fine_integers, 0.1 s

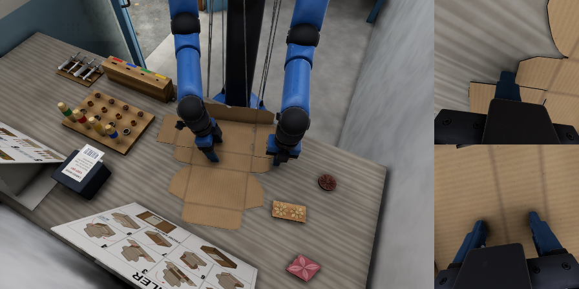R 541 -27 18, 0 31 -95, 100 0 0, 69. L 560 182 30, 0 0 -100, 0 -100 0, 0. Base. Camera 960 52 770, -50 -9 -86, -16 99 -1
54082,-2686,1830,-20521,-20550,-3215,6867,56013,18213,3044,31402,-45,8,0,0,0,0

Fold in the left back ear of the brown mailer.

54203,-2695,908,-20523,-20556,-3218,7000,56639,18031,1715,31403,-60,-24,0,5,-7,-2
